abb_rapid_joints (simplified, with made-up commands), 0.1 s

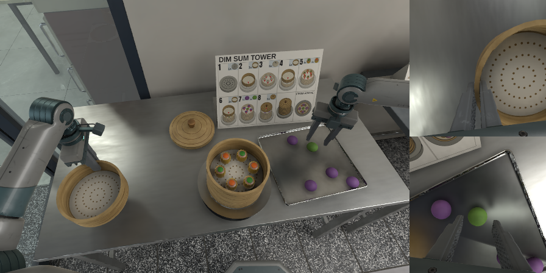R joints 106 33 -113 99 -78 75 -97, 619 -172 66, -1 0 -100, -37 -93 0, 53. L joints 86 84 -73 98 91 -103 -66, 477 618 135, 1 0 -100, -98 -17 -1, 8. Torso joints 581. Base. Camera 122 256 802, 57 1 -82, 0 -100 -1
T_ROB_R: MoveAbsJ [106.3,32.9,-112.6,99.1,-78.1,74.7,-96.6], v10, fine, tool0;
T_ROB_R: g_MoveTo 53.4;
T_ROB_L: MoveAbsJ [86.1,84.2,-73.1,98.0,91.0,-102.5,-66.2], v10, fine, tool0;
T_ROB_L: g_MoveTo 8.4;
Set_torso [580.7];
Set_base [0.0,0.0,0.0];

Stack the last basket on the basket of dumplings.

T_ROB_R: MoveAbsJ [106.3,33.0,-112.6,99.2,-78.2,74.7,-96.6], v10, fine, tool0;
T_ROB_L: MoveAbsJ [89.0,79.5,-70.1,103.0,94.2,-108.5,-55.1], v300, fine, tool0;
T_ROB_L: g_MoveTo 0.2;
Set_base [-0.1,0.2,0.0];
